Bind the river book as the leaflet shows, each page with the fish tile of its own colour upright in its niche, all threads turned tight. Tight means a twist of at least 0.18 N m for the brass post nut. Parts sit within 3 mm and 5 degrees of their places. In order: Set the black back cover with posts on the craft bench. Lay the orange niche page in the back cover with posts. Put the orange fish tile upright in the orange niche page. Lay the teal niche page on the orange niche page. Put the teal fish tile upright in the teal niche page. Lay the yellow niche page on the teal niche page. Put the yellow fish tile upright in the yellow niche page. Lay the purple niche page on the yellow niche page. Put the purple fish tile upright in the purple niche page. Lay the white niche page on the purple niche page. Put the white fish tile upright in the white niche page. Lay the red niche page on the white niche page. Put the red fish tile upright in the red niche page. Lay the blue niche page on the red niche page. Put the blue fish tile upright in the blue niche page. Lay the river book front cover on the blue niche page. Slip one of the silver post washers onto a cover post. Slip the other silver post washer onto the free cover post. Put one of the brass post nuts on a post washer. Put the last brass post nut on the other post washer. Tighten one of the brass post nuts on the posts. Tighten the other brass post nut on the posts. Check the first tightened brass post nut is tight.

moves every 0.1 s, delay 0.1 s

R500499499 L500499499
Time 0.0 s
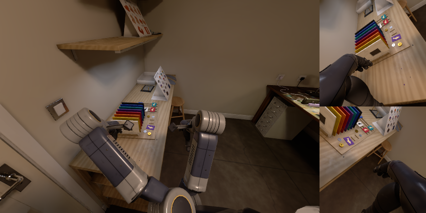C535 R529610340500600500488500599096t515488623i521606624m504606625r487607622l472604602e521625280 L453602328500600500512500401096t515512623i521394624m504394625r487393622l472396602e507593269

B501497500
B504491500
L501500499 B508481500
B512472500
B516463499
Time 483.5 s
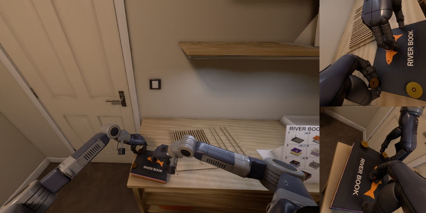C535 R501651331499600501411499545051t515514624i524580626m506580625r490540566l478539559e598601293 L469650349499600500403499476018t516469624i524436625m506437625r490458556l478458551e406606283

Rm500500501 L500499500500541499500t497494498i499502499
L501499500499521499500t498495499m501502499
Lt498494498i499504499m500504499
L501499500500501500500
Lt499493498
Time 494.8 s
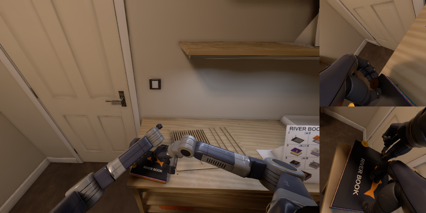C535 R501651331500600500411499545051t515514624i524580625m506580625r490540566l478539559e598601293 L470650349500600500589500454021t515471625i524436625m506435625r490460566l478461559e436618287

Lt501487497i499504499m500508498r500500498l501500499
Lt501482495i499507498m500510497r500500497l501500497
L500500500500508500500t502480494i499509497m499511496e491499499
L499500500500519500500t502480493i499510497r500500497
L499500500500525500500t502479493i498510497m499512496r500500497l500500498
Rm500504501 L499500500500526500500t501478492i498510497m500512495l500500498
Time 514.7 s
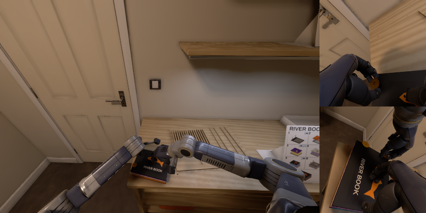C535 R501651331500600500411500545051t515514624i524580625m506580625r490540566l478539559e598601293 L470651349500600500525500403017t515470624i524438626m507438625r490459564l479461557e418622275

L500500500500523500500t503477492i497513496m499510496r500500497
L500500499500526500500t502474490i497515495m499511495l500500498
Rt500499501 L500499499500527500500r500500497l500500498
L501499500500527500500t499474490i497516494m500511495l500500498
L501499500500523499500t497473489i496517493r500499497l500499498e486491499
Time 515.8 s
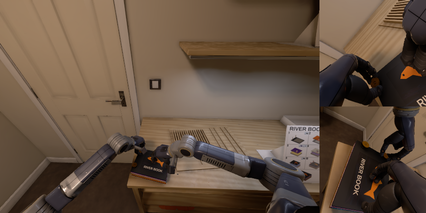C535 R501651331500600500411500545051t515514625i524580625m506580625r490540566l478539559e598601293 L470651349500600500466500406014t522468624i524437626m504442624r490459557l478459551e408619270

L502499499500510500500t489473489m501508496
L502499500500514500500
L502499500500509500500
Lt490473488r500499499
hold
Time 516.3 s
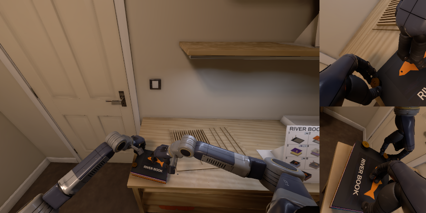C535 R501651331500600500411500545051t515514624i524580625m506580625r490540566l478539559e598601293 L470651350500600500453500412014t519469624i524437626m504441624r490458556l478458551e406617271

hold
L501499499500512500500
L501500499500522500500t491473488i498517494
L501499500500516500500
Rt499500500 L503499499500507500500i497520493m501510496
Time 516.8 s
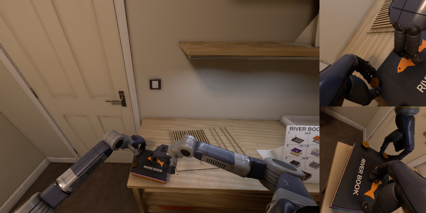C535 R501651331500600500411500545051t515513624i524580625m506579625r490540566l478539559e598601293 L470651350500600500438500422011t507465622i525437626m505442624r490457556l478458551e404615271

Lt514480493i496517494m500509496
Rm500504501 Lt515488497i497514495
Lt510491498i498511496m500509496
Lt509496499i499508497m500507496r500500501l500500501
Rm499502501 Lt510510505i500497500m500498499r500501502l500501503
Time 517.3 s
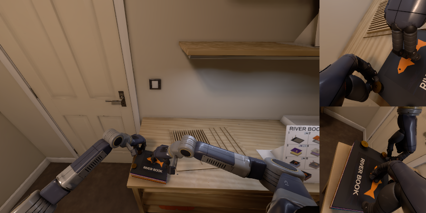C535 R501651331500600500411500545051t515514624i524580625m507581625r490540566l478539559e598601293 L470650350500600501435501424000t505448616i524446624m507443625r490457556l478458551e404614272

Lt507524507i500488501m500489500r500502506l501502507
Lt506529508i501486501m500487501r500502509l501502505
Rm499502501 Lt507533508i500486501m500490501
Rt501500500 Lt511532506l500500502
L500506496t513528504i499497500r500500502
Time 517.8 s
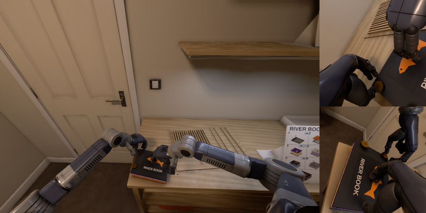C535 R501651331500600500411500545051t514514624i524580625m506581625r490540566l478539559e598601293 L470649350500600501435501424029t509473623i524429625m507429625r490460565l478461557e404614273

Lt514520502l500500502
Rt501500501 Lt502498500
Rt501501501m500501501 Lt497489500
Lt495488500l501500501
Lt497493500
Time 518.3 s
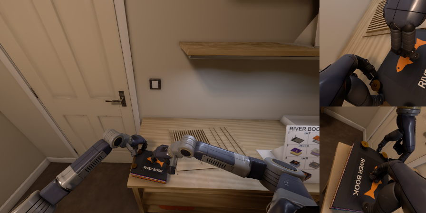C535 R501651331500600500411500545051t515514624i524580625m506580625r490540566l478539559e598601293 L470651350500600500435500424037t516481625i523429625m507429625r490460566l478461559e404615272

hold
Rt501501500
Rm499501501 L500494500
L500486500e496492506
L501486500
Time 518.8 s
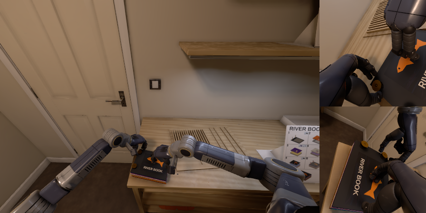C535 R501651331500600500411499545051t515514624i524580625m506580625r490540566l478539559e598601293 L470648350500600500435500424035t515478625i523429625m507429625r490460566l479461559e403613273

Rt502501501 L500494499
hold
L500500500
hold
hold
Rm500500501 L500504499t500498499m500501499
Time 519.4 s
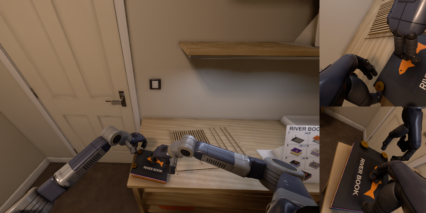C535 R501651331500600500411500545051t515514625i524580625m506580626r490540566l478539559e598601293 L470646350500600500435500424035t515478625i523429625m507429625r490460566l479461559e403612273

L499509498t500493499i500502500m500503499r500500499
L498511497t500498500m500501500
L498509497t500495499m500502500
L499505498t500502500m500499500
Rt501502500m500501500
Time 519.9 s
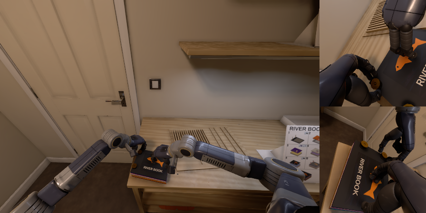C535 R501651331500600500411500545051t515514625i524580625m506580626r490540566l478539559e598601293 L469650348500600500435500424027t515473624i523431625m507431625r490460566l479461559e403615271

hold
L501500500i500499500
Rt501501500 Lt501495499i500502500m500502500
Lt500499500
Rm500499500 Lt501493499i500503500m500503500l500500499
Rt501501500 Lt501486496i499507498m499506498r500500497l500500497
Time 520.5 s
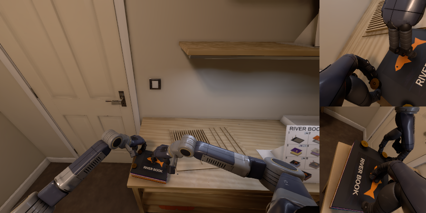C535 R501651331500600500411500545051t515514624i524580625m506580625r490540566l478539559e598601293 L470651348500600500435500424026t515473624i523432625m507432625r490460566l479461559e403615271

Lt502481495i499509498m499508498
Lt499504501i500498501m500498501r500500501l500500501
Lt499506502i501496501r500500502l500500502
Lt499507502i501496501m501495502
Lt500504501m500498501r500500501l500500501
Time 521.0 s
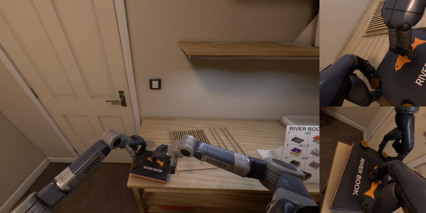C535 R501651331500600500411500545051t515514624i524580625m507580625r490540566l478539559e598601293 L470651348500600500435500424028t515475625i524432625m506432625r490460565l478461559e403615271

Lt501500500i500499500
Rm499499501 Lt500491500i500506500m500506500
Ri500500501 Lt500492499
Lt500493499m500506499
Lt500499499i500506499m500506499
Lt501492498i499504499m500504498
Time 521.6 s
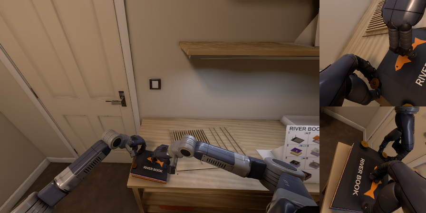C535 R501651331499600500411499545051t515513624i524580626m506580626r490540566l478539559e598601293 L470651348500600500435500424020t515471625i524436626m506436626r490460566l478461559e403615271

Rt501502500 Lt502480494i498509497m499508496r500500498l501500498
Ri500500499 Lt503469488i498513495m499512494r500500497
Rm500499500 Lt504467487i498514495m499513494l501500497
L500500500500506500500r500500497
Rt501503501 L500500500500517500500t505470488r500500497l501500498
L500500500500524500500i497515494l501500498
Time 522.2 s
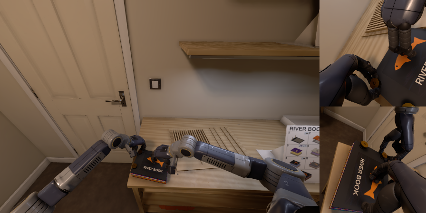C535 R501651331499600500411499545051t515513624i524579625m506580625r490540566l478539559e598601293 L470651348500600500430500429016t514469624i524438625m506439625r490460562l479461556e403613272

L500500500500526500500r500500497l500500498
L501500500500527500500
L501499499500527500500t500471488i497518493m500510495r500499497l500500498e504487518
L501499499500521500500
L502499499500510500500t496472489i497517494r500499498l500499498
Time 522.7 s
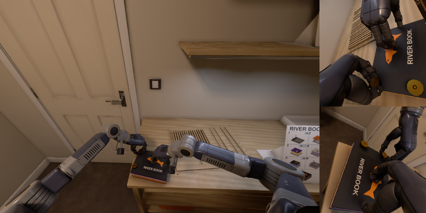C535 R501651331500600500411500545051t515513625i524579625m506580625r490540566l478539559e598601293 L469651349500600500405500470014t521467624i524436625m505441624r490460559l479461553e404607279

Rt500503500
Lt493472489m501508497r499499499
Rt500504500
L501499499500504500500t492472488r500499499l500499499
L501499498500512500500
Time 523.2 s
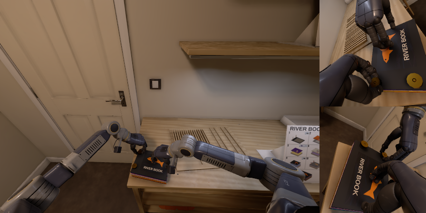C535 R501651331500600500411500545051t515514625i524579625m506580625r490540566l478539559e598601293 L469651349500600500403500476014t521467624i524436626m505441625r490459557l478459552e405607280

L502499498500513500500t491473488r500499499l500499499
L502499498500507500500
L502499497500503500500t489472487i497518493r499499499
hold
hold
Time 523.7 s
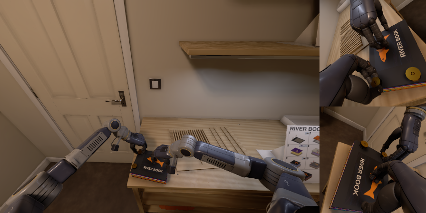C535 R501651331500600500411500545051t515514625i524579625m506580625r490540566l478539559e598601293 L469650349500600501401500488015t522469624i524435626m505442624r490457556l478458551e406606282

Lt495486495i498510497m500504498
Lt501500500i499500500m500501500
Lt500501500i500499500m500498500
Rm500499500 Lt500502500i500497500m500497500
Rt500504499 Lt499503500i500496500m500495500
Lt497506500i500494500m501491500r500501502l500501501
L500500499t495506500i500497500m501491500r500501504l501503503
Lt495504500m501494501r501503505l500501504
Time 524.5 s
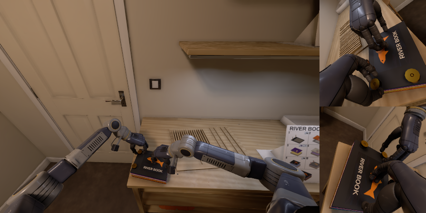C535 R501651331500600500411500545051t515514624i524580625m506581625r490540566l478539559e598601293 L470650348500600500401500489029t520475625i524429626m505433625r490458557l478460552e406606282

Lt496501500i500501500r500501506l501501503
Rt500504501i500500501m500498501 Ll500499504
Lr500500504l501501505
hold
Ri500501500 Lt499500500r500500502
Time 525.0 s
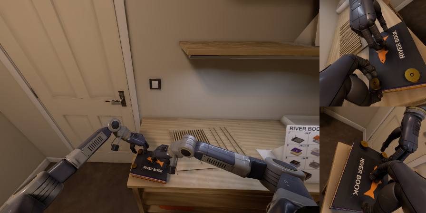C535 R501651331499600500411499545051t515514624i524579626m506580626r490540566l478539559e598601293 L470650349500600500401500489031t516476625i524430626m506430626r490460565l479461559e406606283

hold
Lr500500501
hold
L500498500
L500490500
Rm501498500 L500482498500499500500
L498486489499492500500
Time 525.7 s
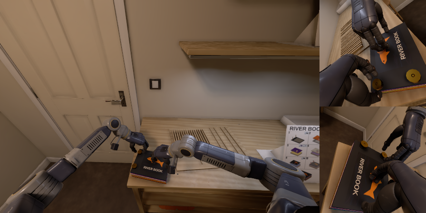C535 R501651331500600500411500545051t515514625i524580626m506580626r490540566l478539559e598601293 L470646348500600500401500488031t515476624i524430626m506430626r490460566l479461559e405605283

L496495481500485500500e483507478
L495500476500482500500
Rm500499500 L495500475500482500500
L496500476500482500500
Ri500500499m499499500 L496500477499482500500
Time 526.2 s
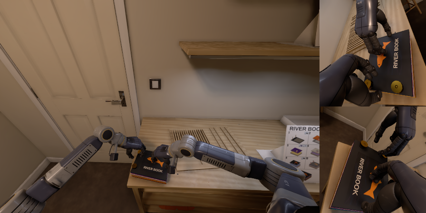C535 R501651331500600500411500545051t516514625i524580626m507580625r490540566l478539559e598601293 L467645336500600500410500457031t515476624i524430626m506430626r490460566l479461559e397611268

L496500477499482500500
L496500478500483500500
L498500486500490500500
Ri500500501
L500500500
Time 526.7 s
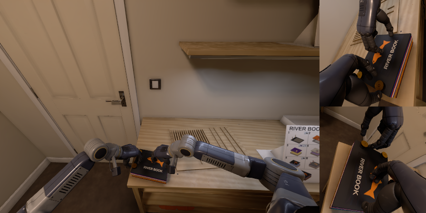C535 R501651331500600500411500545051t515514625i524580625m506580625r490540566l478539559e598601294 L466645328500600500422500438031t515476624i524430626m506430626r490460566l479461559e397617257

hold
L500501500
L500505500
L500510500e500501497
L500512500
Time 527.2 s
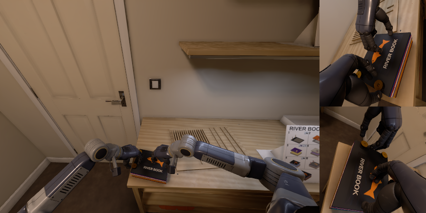C535 R501651331500600500411500545051t515514625i524580626m506580625r490540566l478539559e598601294 L466647328500600500422500438031t515476624i524430626m506430626r490460566l479461559e396617256

L500512500
L501507499
Rt501503499
L500500500
Lt500499500i500502500m500501500
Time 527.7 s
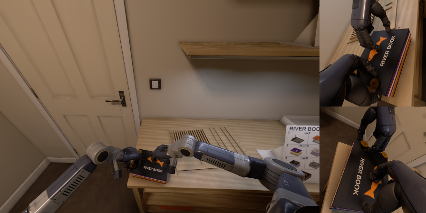C535 R501651331499600500411499545051t515514624i524580626m506579625r490540566l478539559e598601293 L466651328500600500422500438031t515476624i524430626m506430626r490460566l479461559e397618255

Lt500494499i499504499m500503499r500500499l500500499
Ri500500499 Lt500499500i500502500m500501500r500500501l500499500
Rt500504501 Lt500499500m500501500l500500501
Rm500500501 Li500499500r500500501l500500501
Ri500500501
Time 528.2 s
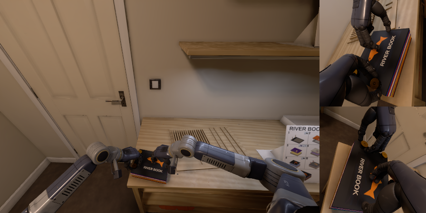C535 R501651331500600500411499545051t515514624i524580625m506580625r490540566l478539559e598601293 L466651328500600500422500438027t515474624i524432626m506432625r490460567l478461560e397618255

Ri500500501
Lt500496500i500504500m500504500
Rm501500500 Lt500495500m500505500
Lt500495500i500505500m500505500
Lt500501500i500505500m500505500
Lt500499500i500501500m500501500
